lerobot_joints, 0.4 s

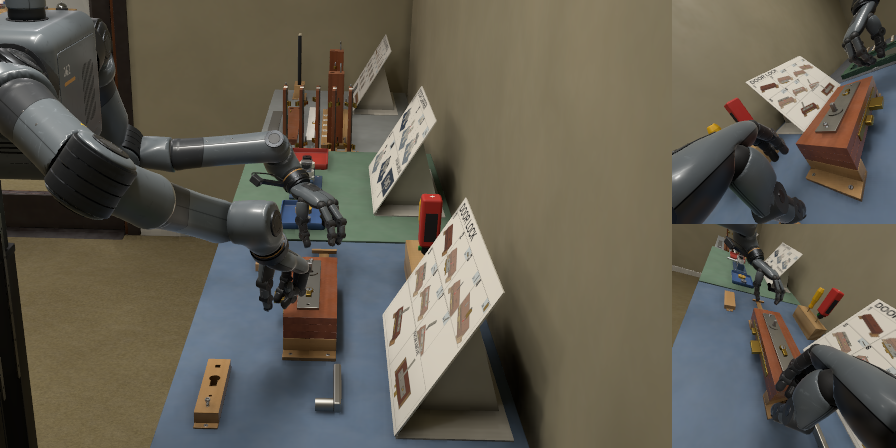R joints 57 64 -89 117 57 -28 30, 475 -77 122, -17 8 -98, 64 77 -5, 16, tips 17 31 123, 25 63 124, 6 63 125, -13 40 66. L joints 0 28 4 95 73 -59 -47, 547 292 89, 17 -32 -93, -76 56 -33, 64, tips 17 -6 124, 27 -87 125, 6 -87 124, -13 -40 67. Torso joints 798. Base. Camera 586 -1481 826, 0 93 -37, 100 1 3
{"right_j1.pos": 56.7, "right_j2.pos": 64.4, "right_j3.pos": -89.3, "right_j4.pos": 116.8, "right_j5.pos": 56.9, "right_j6.pos": -27.8, "right_j7.pos": 29.7, "right_grip.pos": 16, "right_thumb_x.pos": 16.9, "right_thumb_y.pos": 31.1, "right_thumb_z.pos": 123.4, "right_index_x.pos": 25.0, "right_index_y.pos": 63.3, "right_index_z.pos": 124.4, "right_middle_x.pos": 5.6, "right_middle_y.pos": 63.3, "right_middle_z.pos": 124.5, "right_ring_x.pos": -13.1, "right_ring_y.pos": 40.2, "right_ring_z.pos": 66.3, "left_j1.pos": 0.0, "left_j2.pos": 27.6, "left_j3.pos": 4.1, "left_j4.pos": 94.8, "left_j5.pos": 72.8, "left_j6.pos": -58.8, "left_j7.pos": -47.5, "left_grip.pos": 67, "left_thumb_x.pos": 16.8, "left_thumb_y.pos": -6.2, "left_thumb_z.pos": 123.6, "left_index_x.pos": 27.2, "left_index_y.pos": -86.8, "left_index_z.pos": 124.7, "left_middle_x.pos": 5.6, "left_middle_y.pos": -87.1, "left_middle_z.pos": 124.3, "left_ring_x.pos": -13.1, "left_ring_y.pos": -40.3, "left_ring_z.pos": 67.0, "t1.pos": 798.4, "forward.pos": 0.0, "left.pos": 0.0, "turn_left.pos": 0.0}

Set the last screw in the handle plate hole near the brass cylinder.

{"right_j1.pos": 45.9, "right_j2.pos": 76.5, "right_j3.pos": -90.4, "right_j4.pos": 122.4, "right_j5.pos": 48.2, "right_j6.pos": -19.9, "right_j7.pos": 26.8, "right_grip.pos": 16, "right_thumb_x.pos": 16.0, "right_thumb_y.pos": 30.7, "right_thumb_z.pos": 123.4, "right_index_x.pos": 24.4, "right_index_y.pos": 62.5, "right_index_z.pos": 124.4, "right_middle_x.pos": 5.6, "right_middle_y.pos": 63.3, "right_middle_z.pos": 124.5, "right_ring_x.pos": -13.2, "right_ring_y.pos": 40.2, "right_ring_z.pos": 65.6, "left_j1.pos": 0.0, "left_j2.pos": 27.6, "left_j3.pos": 4.1, "left_j4.pos": 95.0, "left_j5.pos": 72.7, "left_j6.pos": -58.8, "left_j7.pos": -47.4, "left_grip.pos": 67, "left_thumb_x.pos": 16.9, "left_thumb_y.pos": -6.0, "left_thumb_z.pos": 123.6, "left_index_x.pos": 27.3, "left_index_y.pos": -86.7, "left_index_z.pos": 124.6, "left_middle_x.pos": 5.6, "left_middle_y.pos": -87.5, "left_middle_z.pos": 124.3, "left_ring_x.pos": -13.1, "left_ring_y.pos": -40.2, "left_ring_z.pos": 67.0, "t1.pos": 798.4, "forward.pos": 0.0, "left.pos": 0.0, "turn_left.pos": 0.0}
